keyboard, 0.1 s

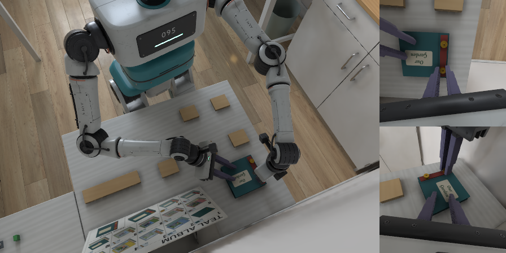R 186 986 275, 74 66 -11, -15 0 -99, 35. L 296 983 259, 0 100 0, 82 0 57, 16. Base. Camera 1024, 3 90 43, 100 -3 0

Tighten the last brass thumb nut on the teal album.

L> e4 z12
